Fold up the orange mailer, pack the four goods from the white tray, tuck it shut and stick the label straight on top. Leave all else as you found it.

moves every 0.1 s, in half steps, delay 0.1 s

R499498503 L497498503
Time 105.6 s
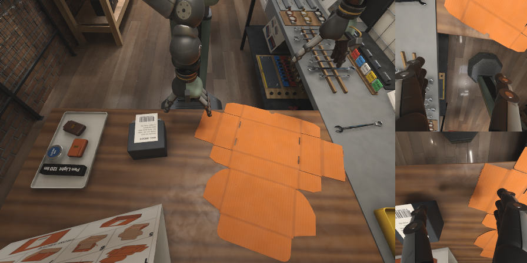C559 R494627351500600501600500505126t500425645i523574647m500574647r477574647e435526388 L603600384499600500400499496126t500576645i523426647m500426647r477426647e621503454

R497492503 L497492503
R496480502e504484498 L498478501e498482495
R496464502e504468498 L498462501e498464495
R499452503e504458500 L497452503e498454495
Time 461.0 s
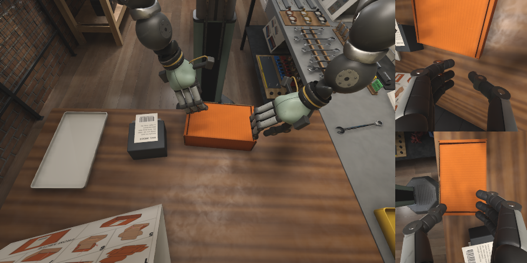C559 R502609346542591498497499400055t500463644i523536647m500536646r477535647e417536396 L549611318458591501591542498026t500523645i523479647m500480647r477480647e608534384

hold
hold
R501498502
hold
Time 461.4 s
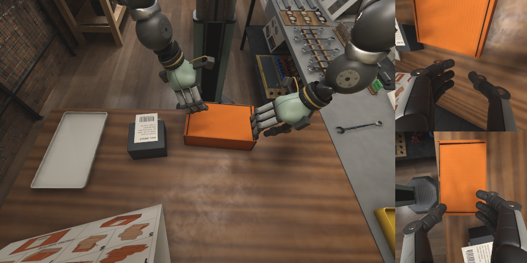C559 R502609347542591498497499400055t500463644i523536647m500536646r477535647e416535396 L549610318457590501590543498026t500523645i523479647m500480647r477480647e610534385

hold
Rt500499501i500501500m500501501r500502500
R501496506t500492503i500511501m500508502r500511501
Rt500479504i500536499m500520503r500536499
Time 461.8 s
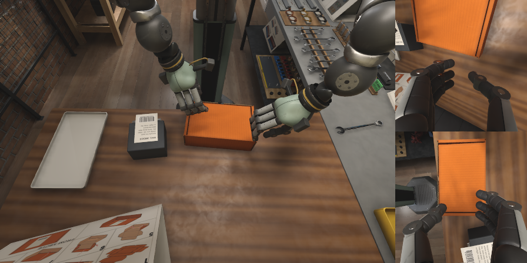C559 R502610345542591499497500400056t500463645i523536647m500536646r477536647e417536396 L549611317457591501590543498026t500523645i523479647m500480647r477480647e609534385

Rt500469502i500547494m500531501r500547494
Rt500472499i500547486m500530498r500547486
Ri500533484r500534483
Rt500489497r500519488
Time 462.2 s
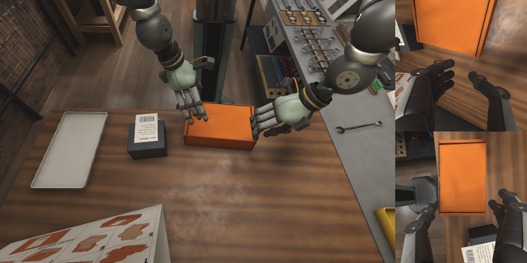C559 R502609346542591499497500400103t500440649i523575645m500561650r477575645e416535396 L549611317457590501590543498026t500523645i523479647m500480647r477480647e609534385

Ri500510492r500510492
hold
R495496504496500502500t500500499m500498500 L501496506502496499500t500497500i500503500m500503500r500503500
R478492510485502505500t500505499m500494500 L499496512506484499500t500494500i500505500m500505500r500505500
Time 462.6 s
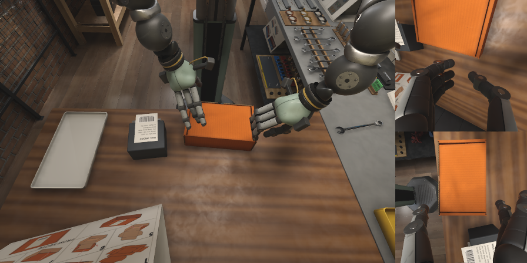C559 R502610346542591499497500400126t500426646i523601630m500574647r477601630e416535396 L549611317457591501590543498026t500523645i523479647m500480647r477480647e609534385

R459488516471504509500t500508500m500491500 L497498517513472499500i500505500m500505500
R443482524459504512500t500510499m500490499r500501500 L494498525517462499500t500494498i500503499m500503499r500503499
R434482528449506514500t500510499m500490499 L493496529522452499500t500499500i500501500m500501500r500501500
R424486530443508515500t500508499m500490499 L493496534526444499500i500501500e517506503
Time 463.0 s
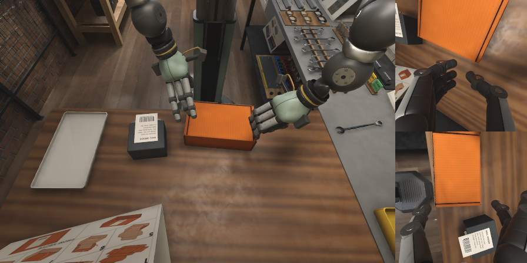C559 R495608348537591484496484401116t500432646i523602629m500566647r477602629e407535404 L548611319458591501590541515016t500518645i523483647m500484647r477484647e612535385

R419494530439506516500t500506500m500490500 L493496534528442498500t500500501e514496502
R417506531438506517500t500506500m500489500 L492496532528440498500m500501500r500501500e513492505
R427516528443506515500t500507500m500489500 L493498529526446499500t500499500
R444520521459506512500t500508500m500488500 L495498524520458500500
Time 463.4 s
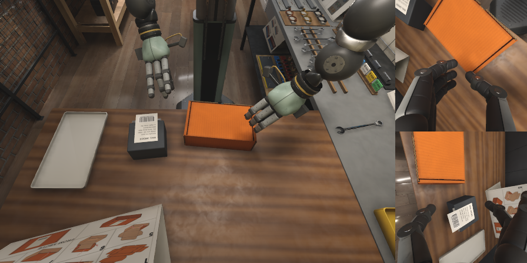C559 R476606353524576440496439421092t500442645i523602629m500552646r477603629e390539426 L546610327458591502572532562015t500517645i523484647m500484647r477484647e616535387

R462518513473506508500t500508500m500489501 L497496517513470501500
R474520510476504506500t500508500m500488501 L499500513511476500500
R476518511478502505500t500509500m500488500 L501500513511478500500
R473518512478502505500t500509500m500488500e494532545 L498498516513476499500e502486499
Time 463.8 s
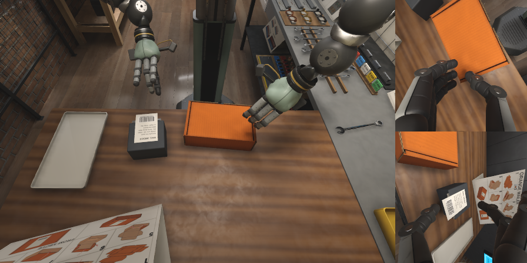C559 R467610356518562423498422437073t500449645i523602629m500540647r477603629e383546444 L545610330458591502554523581014t500517645i523485647m500485647r477485647e619538388

R470520511476502506500t500509500m500488500e498538534 L498498521515470500500
R466522511475502507500t500509500m500494500 L496496521515464500500
R467520509475504507500t500510500m500494500 L496498521517464499500
R473518508476504506500t500511500 L497498519515468500500e505498502
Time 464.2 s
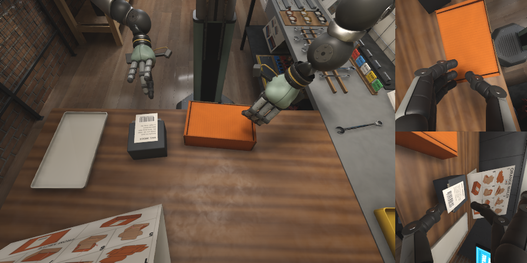C559 R459615358513548413502413452047t500460645i523602629m500525647r477603629e382552451 L544610334458591503533512594014t500517645i523485647m500485647r477485647e621537389

R481514506483502506500t500512500 L498498514513472499500e504488500
Rt500512500 L499498513511478500500
Rt500507498i500499501m500489497r500499501 L500498511507486501500
Rt500502500i500501500m500499500r500499500 L501498506503492501500
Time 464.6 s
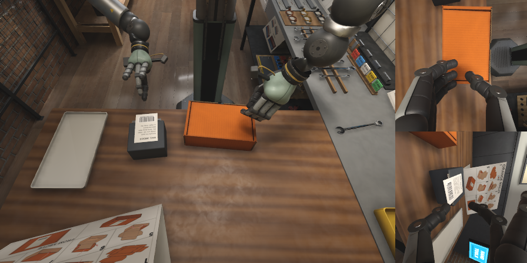C559 R454618359510538408504408462032t500472645i523602629m500522647r477603629e383557451 L543610337458591504512501599014t500517645i523485647m500485647r477485647e622536389

R503498501t500503500 L502498504
Rm500505501r500501499 L501498502500500500500
Rr500502498
hold
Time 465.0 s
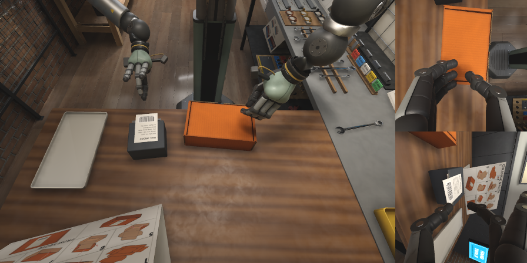C559 R454618359510538408504408462026t500476645i523602629m500520647r477599632e383558451 L543610338458591504509500600014t500517645i523485647m500485647r477485647e622537390

Rr500504496
Rr500503497
R503498503r500503498
hold
R503498503r500504496
